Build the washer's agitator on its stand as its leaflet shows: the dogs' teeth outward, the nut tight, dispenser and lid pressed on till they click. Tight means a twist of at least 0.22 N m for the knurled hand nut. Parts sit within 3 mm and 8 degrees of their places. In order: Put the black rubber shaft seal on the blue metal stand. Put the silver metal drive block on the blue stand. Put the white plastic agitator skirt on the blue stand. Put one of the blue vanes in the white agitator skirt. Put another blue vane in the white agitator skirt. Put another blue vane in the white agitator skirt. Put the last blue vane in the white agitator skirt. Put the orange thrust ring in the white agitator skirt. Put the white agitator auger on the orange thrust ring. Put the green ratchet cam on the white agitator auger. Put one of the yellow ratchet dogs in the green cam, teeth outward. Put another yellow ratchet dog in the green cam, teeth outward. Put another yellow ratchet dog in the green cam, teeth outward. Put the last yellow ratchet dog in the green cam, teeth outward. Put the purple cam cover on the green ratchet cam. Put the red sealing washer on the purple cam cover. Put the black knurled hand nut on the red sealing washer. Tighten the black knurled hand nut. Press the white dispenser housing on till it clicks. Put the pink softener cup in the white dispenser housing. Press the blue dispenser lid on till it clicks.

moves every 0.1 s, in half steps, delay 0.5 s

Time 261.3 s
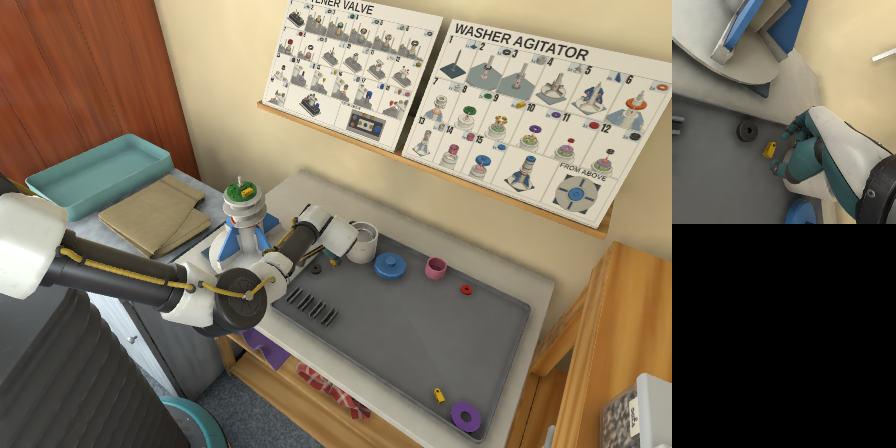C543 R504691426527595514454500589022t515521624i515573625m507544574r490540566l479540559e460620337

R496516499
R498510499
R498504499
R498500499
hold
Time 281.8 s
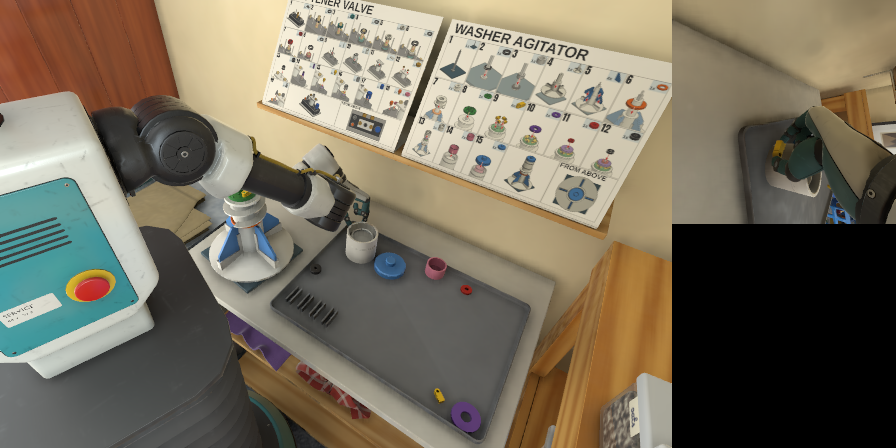C543 R521687457506590458599500514014t515526624i515566625m506544567r490542560l479540554e497616395

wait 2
R486478502500492500500
R470460504500482500500
R454442505500472500500
R440432506500464500500t501505499i501495499
R432428509500462500500t501507499i501494499r499500499
R428432510500462500500i501493499m500500499l500501499
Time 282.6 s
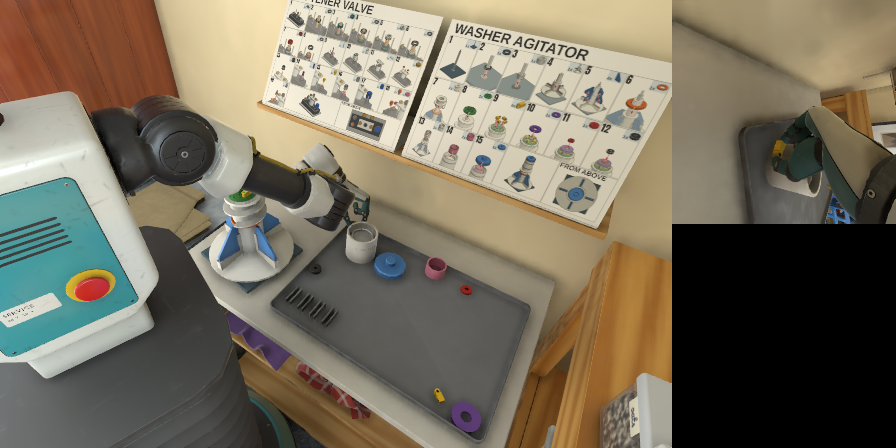C543 R521686457506590458599500514014t515526624i515566625m506544567r490542560l479540554e497616396

R427438512498462501500t501508498i501492498m500501498r499501498
R423442513498462501500t501509498i501491497m500500497r500501497l500501498
R419444514500462500500t501510498i501490497m500500497
R418446512500462500500i501491498m500500498
R416450513498462501500l500500499
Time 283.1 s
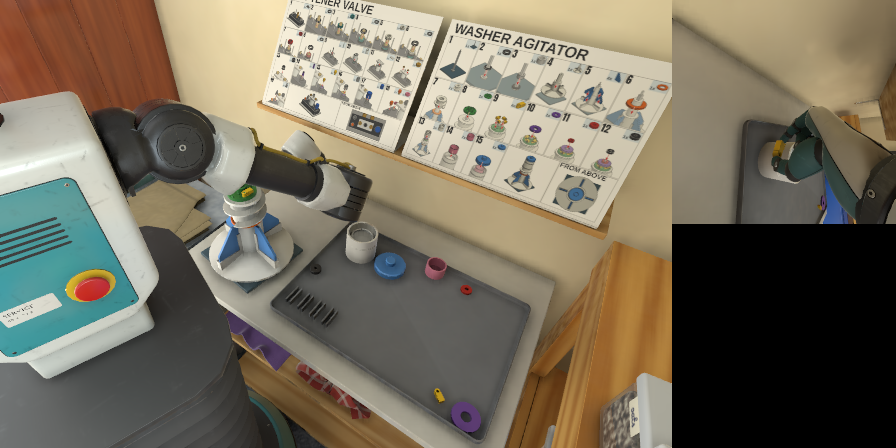C543 R509672459517591461592500540013t515527624i515566625m506544567r490542560l479540554e506608394

R415452515498462501500
R413456516500462500500
R413460514500462500500
R413462514500462500500
R411464514500462500500
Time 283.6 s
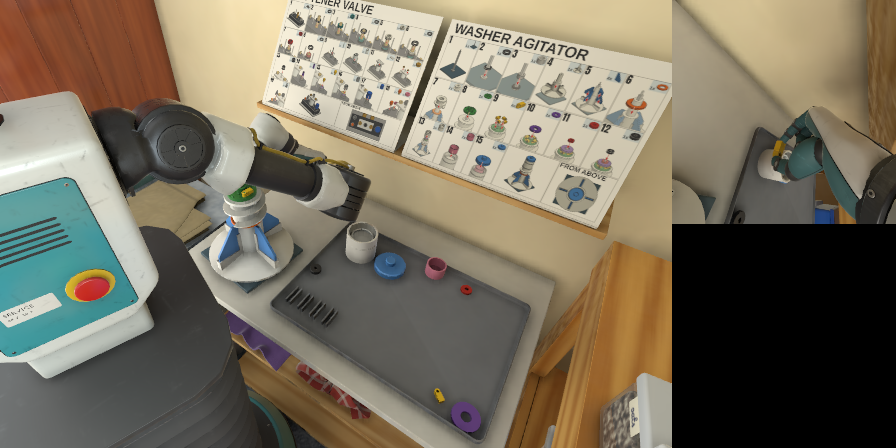C543 R491658463529590469574499567013t515527624i515565625m506544564r490542557l478542552e504610394

R411466514500460500500t500507498i501492498m500501499r500501499
R411466514500460500500t500506498i501493498m500501500
R411468514500462500500t500505499i501494499
R411472514500462500500t501505499i501495499m500499502r500499501l501500501
R411474514500462500500t501504499i501497499m500499503r500499503l501499502
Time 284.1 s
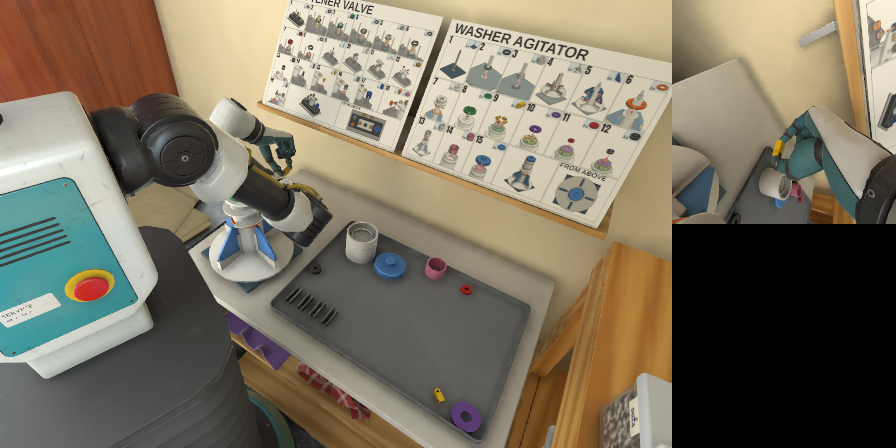C543 R467646468538590481543500590013t515527624i515565625m506544563r490542557l478541551e483627394

R410474513500462500500m500499503r500499503l501499503
R410476513500460500500i500496499m500500503
R410478513501460502500r500499501
R408478513501462502500i500495499
R408480513501462502500
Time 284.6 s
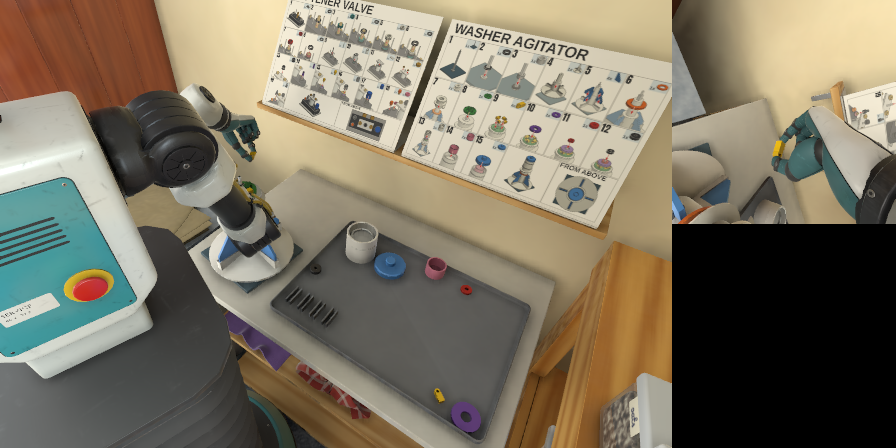C543 R443638473543590496508501600014t515527624i515566626m506545563r490543556l478542551e456636395

R410482513500462500500
R410484513500462500500
R408484513501460502500
R410486511501460502500
R411488510501462502500t500505499i501494499
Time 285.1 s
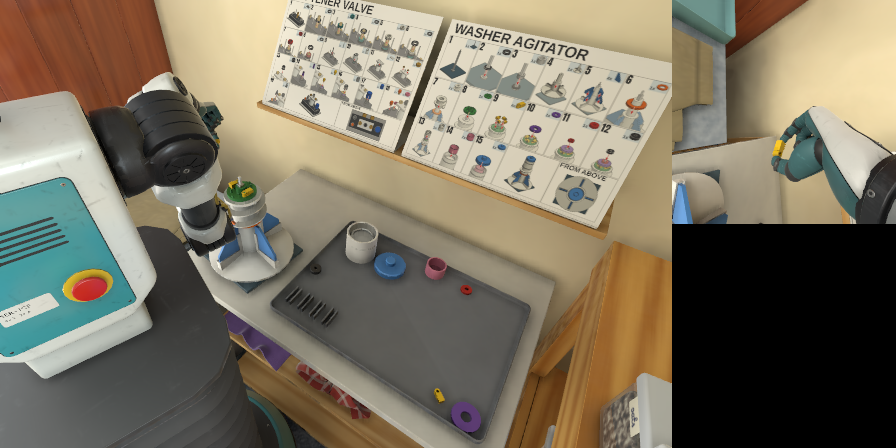C543 R421632477542590510476501597014t515527624i515566625m506544567r490542559l479540554e433636395

R410488511501462502500t500504500i501495499
R410490511500462500500
R410492511502462499500t500506499i500494499
R409494509501462502500t501507498m500500499r500501499l500500499
R411496508501462502500t501508498i501492498m500500498r500501498
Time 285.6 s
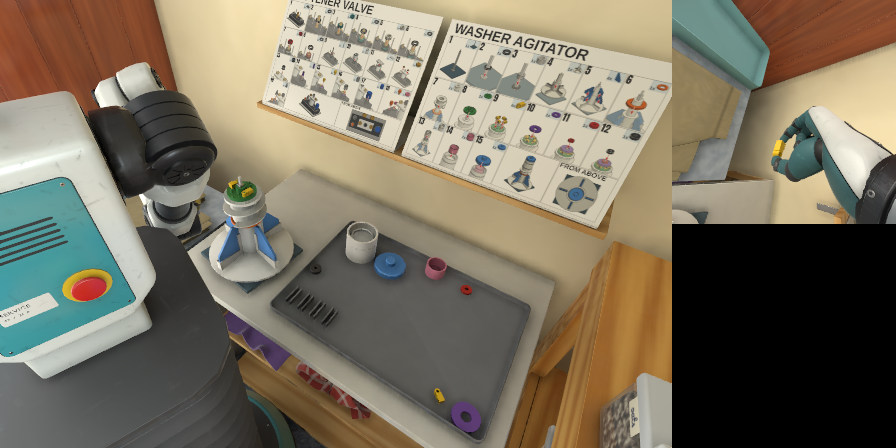C543 R394628482535590525440501580014t515527624i515566625m507544567r490541559l479540554e417631395

R409500509501460502500t501508498i502491498m500500497l500501498
R410502506501462502500t501509498i502490497r499501498
R416506503501464502500m500501498
R423508499501466502500r500501498l500501499
R441508496500474500500
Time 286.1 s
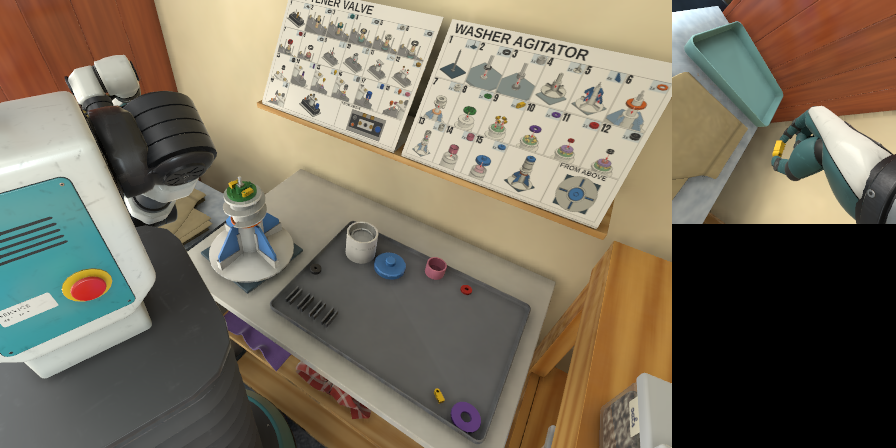C543 R369627486524590535416502555013t515527624i515566626m507544567r490541559l479540554e405623398

R457508495500482500500
R478504496501490502500t501508498i501493498m500500499
Rt501505499i500496499m500499500r500500501l501499500
Rt501503499i500497499m500499502r500499502l501499502
Rm500499503r500499503
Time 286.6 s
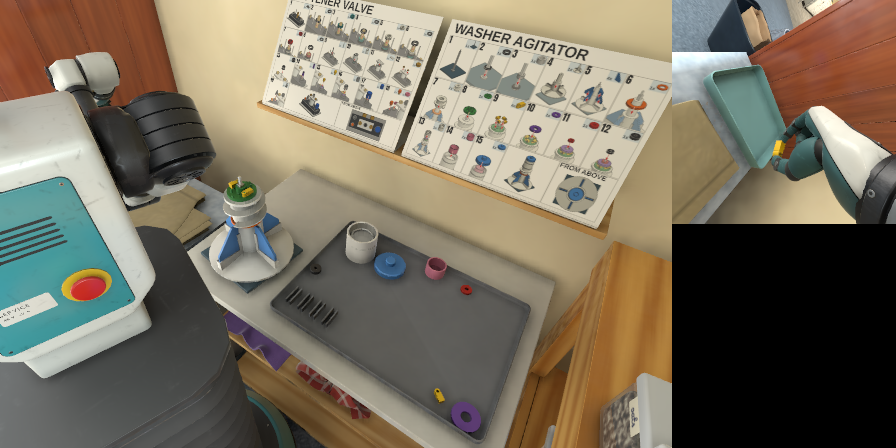C543 R345629489511591541403501523013t515527624i516565625m507545564r490543557l478542552e398614402

Rm500500503l500499502
Rr500499502l500499502
R499498496
hold
hold
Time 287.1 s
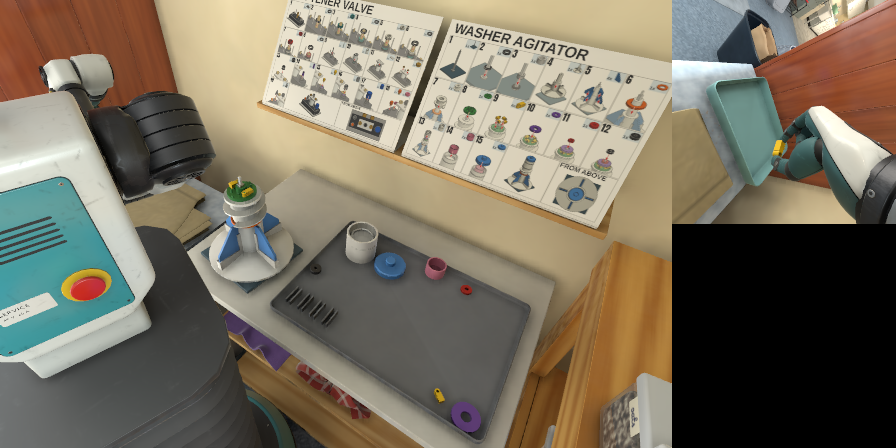C543 R339630489507591542401501514013t516527624i515566625m507544564r490543557l478541551e396612403

Rt500504500m500500501
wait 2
B498501497
B494503489
B488506477
R502494491 B482509465
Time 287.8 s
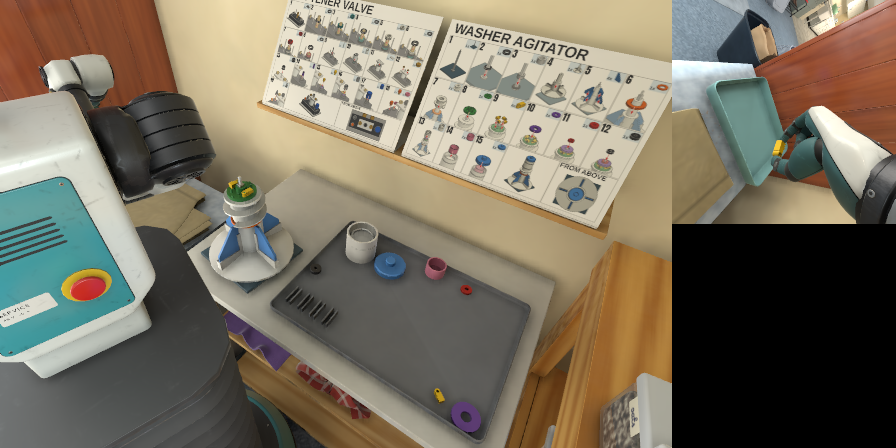C543 R339630488507591542401501514014t516527624i515566625m507544566r490541560l478540554e396612403

B476512454
B470515444
B467517437
B464519430
B461521425
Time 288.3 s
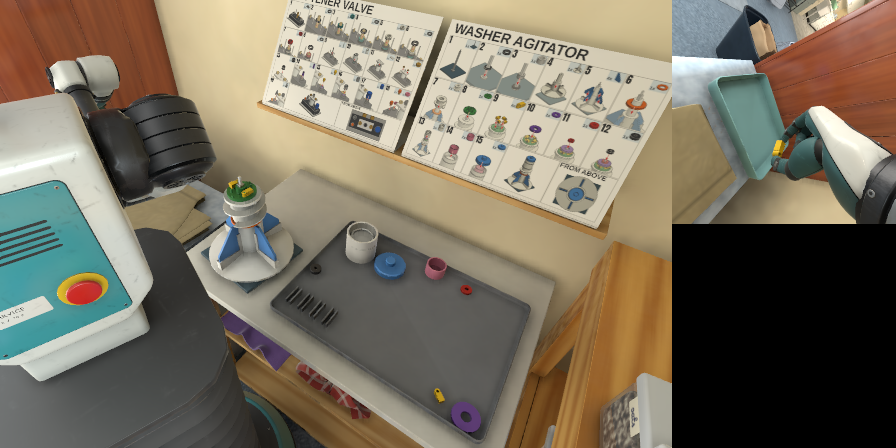C543 R345631489508591541402501518014t516527625i515566625m507544567r490541560l478540554e399612400

B461522424
B462521425
B462521425
B464520430
B467518437
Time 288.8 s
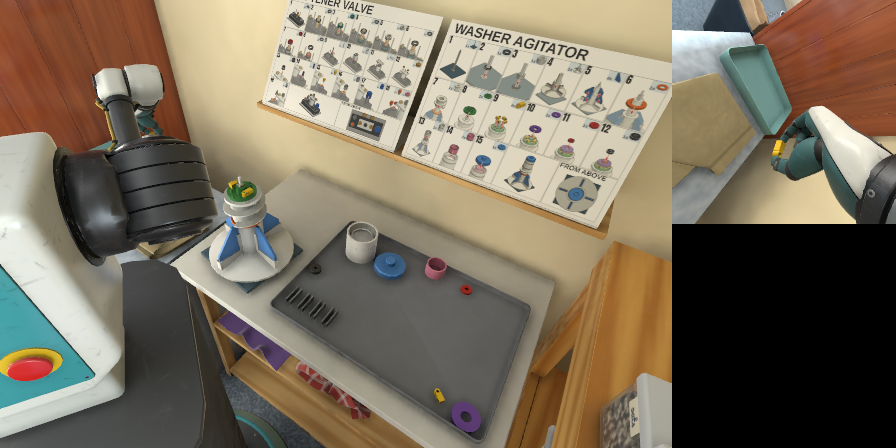C543 R383630480517591539408501539014t516527625i515566625m507544567r490541560l478540554e416612383

B471515445
B476512454
B482509465
B488506477
R499500504499500498500 B495503489
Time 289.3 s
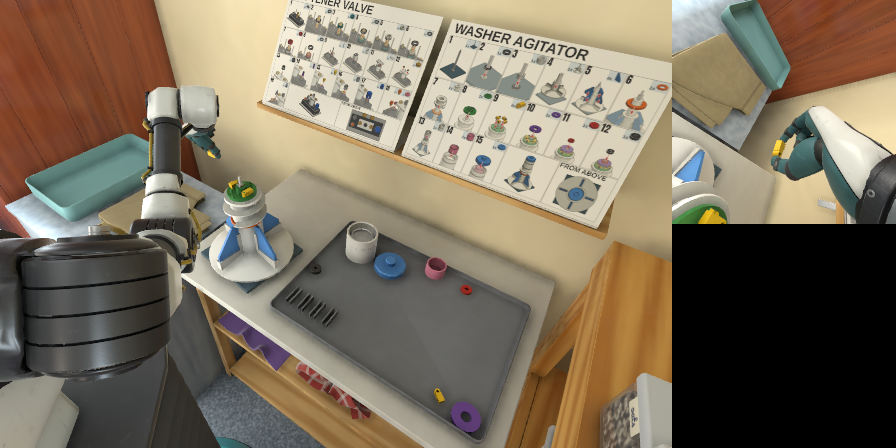C543 R427630458527591532422501563014t516527625i515566625m507544567r490541560l478540554e432612356

hold
hold
hold
hold
hold
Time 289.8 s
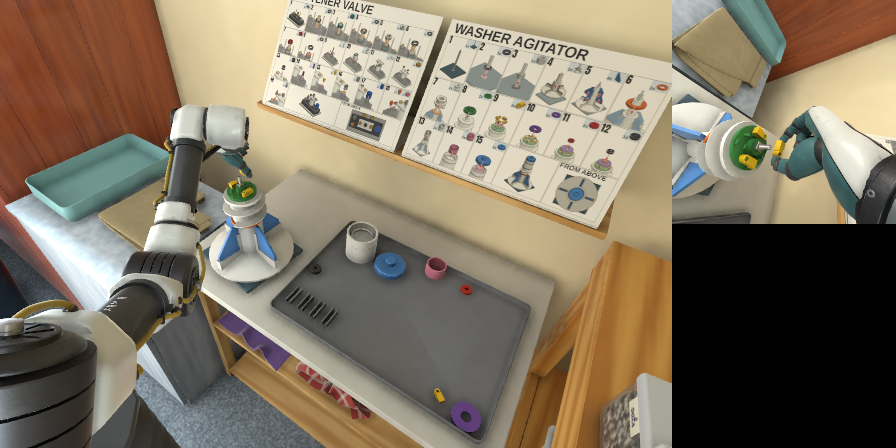C543 R448630440532591528433500574014t516527625i515566625m507544567r490541560l478540554e437612339

hold
hold
hold
hold
hold
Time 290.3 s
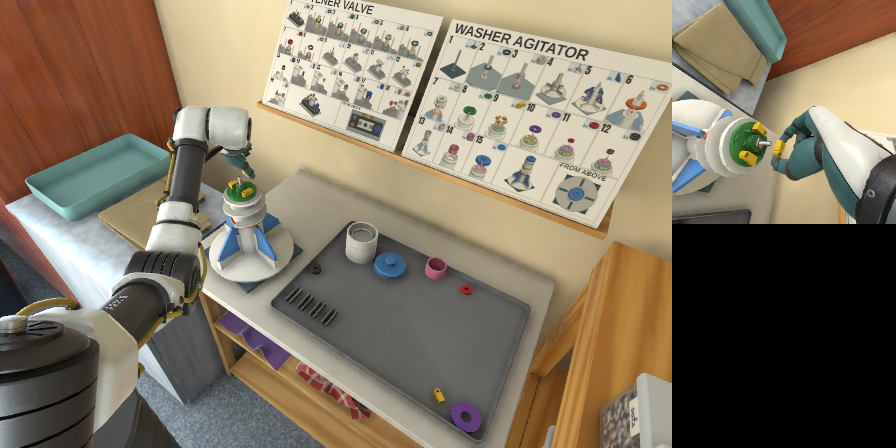C543 R449631441532591528433501575014t516527625i515566625m507544567r490541560l478540554e437612339

R499510496
R498522494
R498516494
R499502498
hold
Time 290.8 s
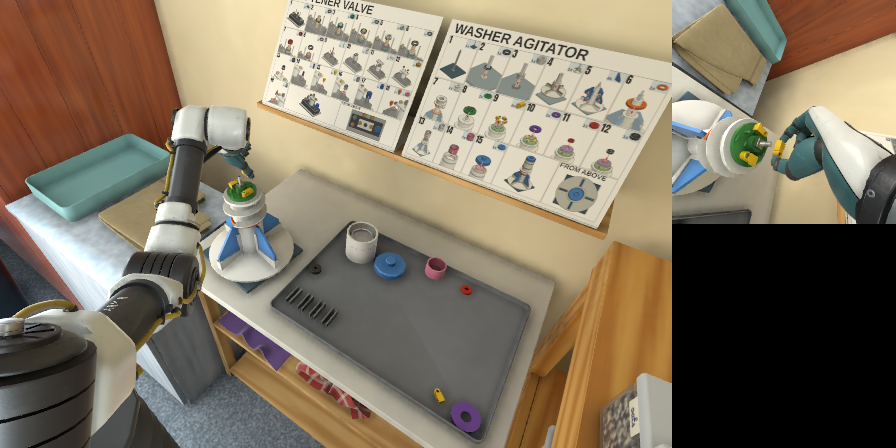C543 R448630441532590528433501575014t516527625i515566625m507544567r490541560l478540554e437612339

hold
R497500497503492503500
R498504494504486505500
R500506494
R499504496501498502500
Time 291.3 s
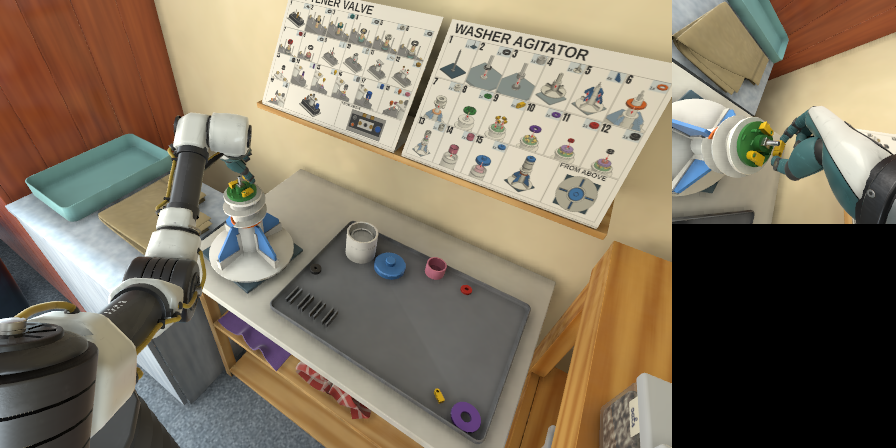C543 R449634440532590528433501575014t516527625i515566625m507544567r490541560l478540554e437614338

R496504499
R496502499
R498502499
R498502499
R499502498
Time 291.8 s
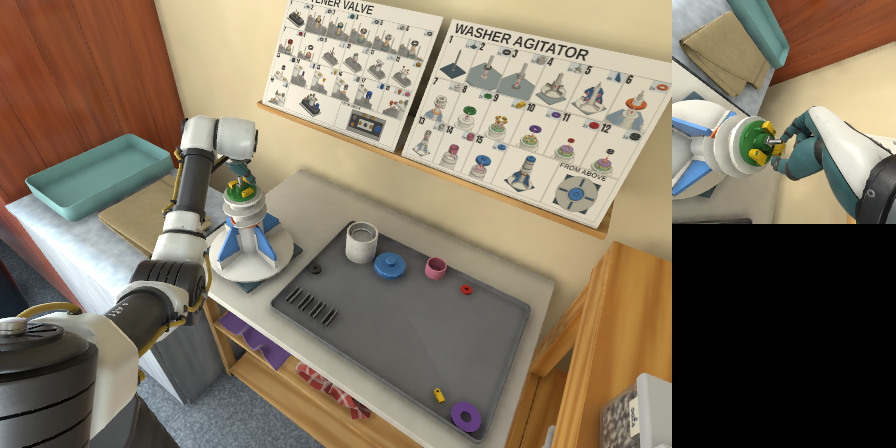C543 R449635440529591531429498570014t516527625i515566625m507544567r490541560l478540554e439615337

R498500499
R497500497
R497498497
hold
hold
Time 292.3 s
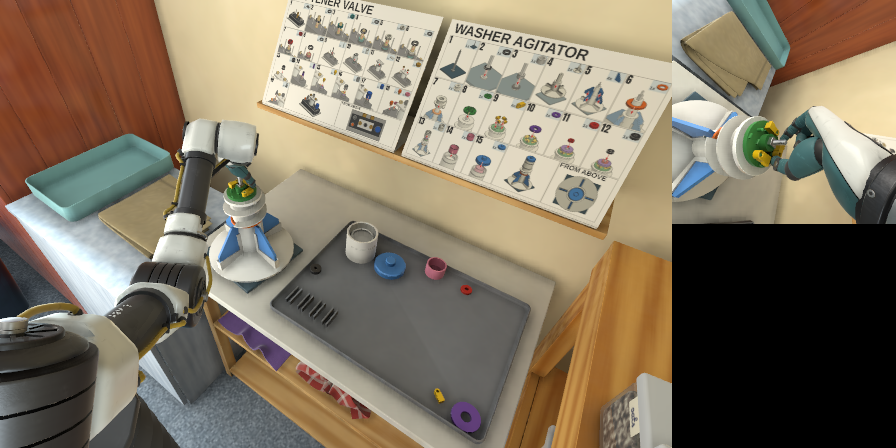C543 R448637440528591531429498570014t515527625i515566625m507544567r490541560l478540554e439615336

R498498499
R498500499
R498502499
hold
hold
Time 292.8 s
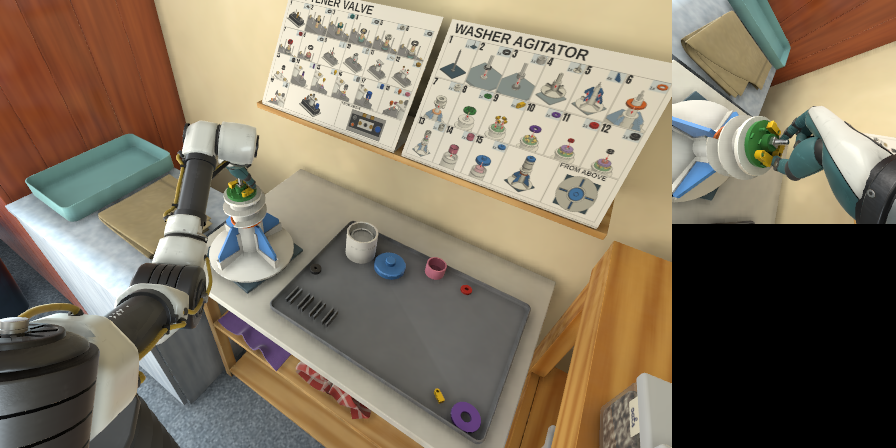C543 R448638440528591531429498570014t515527624i515566625m507544567r490541560l478540554e439616336

R497500497
hold
hold
Rt501505499
Rt501504499
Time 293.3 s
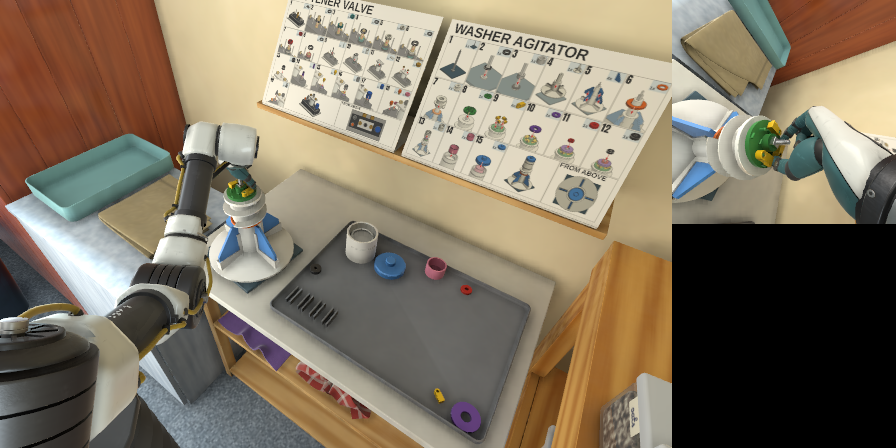C543 R448638440528591531429498570014t515527624i515566625m507544567r490541560l478540554e439616336

Rt500501500i500499500
Rt500499500i500501500
Rt500496500i500503500
Rt501495500i500504500
Rt501496500
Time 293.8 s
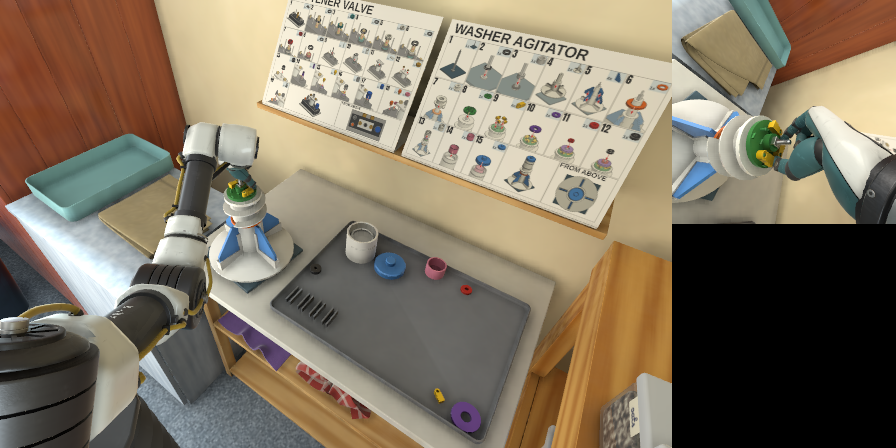C543 R448639440528591531429498570013t514527624i515566625m507544567r490541560l478540554e439616336

Ri500501500
R499496498t501498500
R499494498
R499484498
R498470499
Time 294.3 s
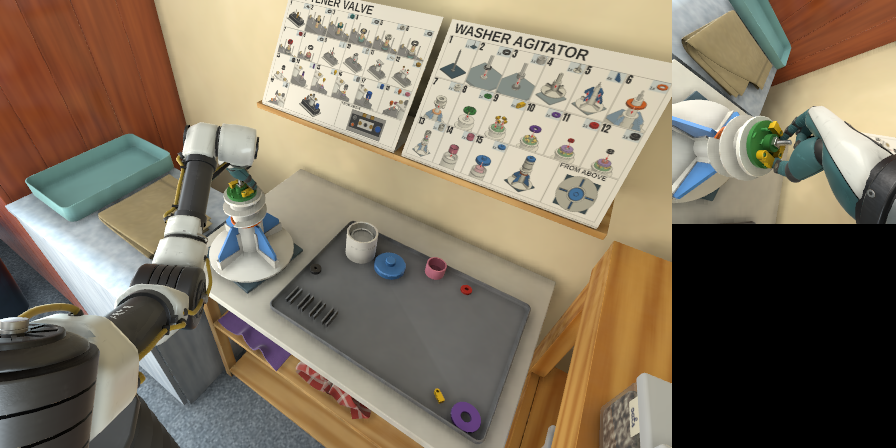C543 R448639440528591531429498570018t514524624i515569625m507544567r490541560l478540554e439616336

R498440499m500500501r500500501l500500501
R498422499i500501500m500499504r500500502l500500502
R497442497m500499505r500500503
Rm500500505r499500503l500500502
R498496499i500501500m500500502
Rm500500502r500500502l500500502
